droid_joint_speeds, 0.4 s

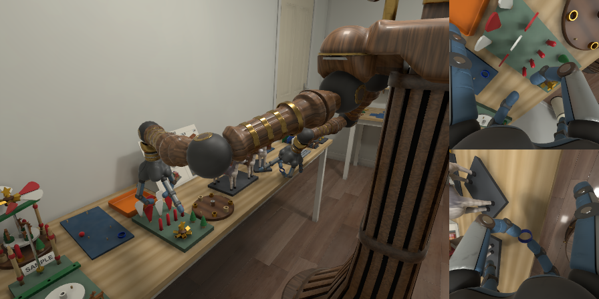R joints 69 57 -131 138 9 -96 -64, 469 -198 52, 48 -14 -87, -68 57 -47, 25, tips 0 -22 162, 127 0 172, 0 23 163, -131 0 169. L joints 72 76 -95 94 76 -86 108, 648 519 147, -1 0 -100, -8 -100 0, 39, tips 0 30 163, 143 0 160, 0 -29 163, -146 0 157. Torso joints 387. Base. Camera -140 1082 711, 58 -73 -35, -79 -62 -2

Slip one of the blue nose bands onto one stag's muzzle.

[-0.77, -0.54, 0.05, -0.34, -0.88, -0.71, 0.24, 0.95, 0.000, 0.000, 0.000, 0.000, 0.000, 0.000, 0.000, 0.000, 0.000, 0.000, 0.000, 0.000, 0.00, 0.00, 0.00, 0.01, 0.00, 0.00, 0.00, 0.79, 0.000, 0.000, 0.000, 0.000, 0.000, 0.000, 0.000, 0.000, 0.000, 0.000, 0.000, 0.000, -0.002, 0.000, 0.000, 0.000]
